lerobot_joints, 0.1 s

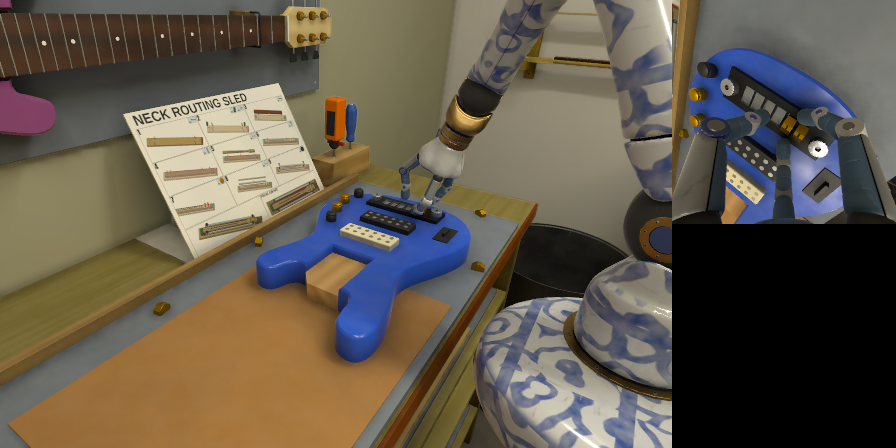R joints 21 24 -20 119 48 28 103, 463 -245 84, 38 -2 -93, -93 4 -38, 37, tips 0 -27 146, 23 13 146, -23 12 146. Torso joints 592. Base. Camera 139 558 459, 49 -75 -45, -83 -56 3
{"j1.pos": 20.9, "j2.pos": 23.6, "j3.pos": -19.8, "j4.pos": 119.5, "j5.pos": 48.1, "j6.pos": 27.6, "j7.pos": 103.2, "grip.pos": 26, "thumb_x.pos": 0.0, "thumb_y.pos": -27.1, "thumb_z.pos": 146.5, "index_x.pos": 23.1, "index_y.pos": 12.9, "index_z.pos": 145.9, "middle_x.pos": -23.0, "middle_y.pos": 12.3, "middle_z.pos": 145.5, "t1.pos": 592.0, "forward.pos": 0.0, "left.pos": 0.0, "turn_left.pos": 0.0}

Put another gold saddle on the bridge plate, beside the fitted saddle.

{"j1.pos": 20.7, "j2.pos": 23.5, "j3.pos": -20.1, "j4.pos": 119.4, "j5.pos": 47.8, "j6.pos": 27.8, "j7.pos": 103.6, "grip.pos": 31, "thumb_x.pos": 0.0, "thumb_y.pos": -26.8, "thumb_z.pos": 146.5, "index_x.pos": 24.8, "index_y.pos": 15.5, "index_z.pos": 146.8, "middle_x.pos": -26.6, "middle_y.pos": 17.6, "middle_z.pos": 147.3, "t1.pos": 591.8, "forward.pos": -0.1, "left.pos": 0.0, "turn_left.pos": 0.0}
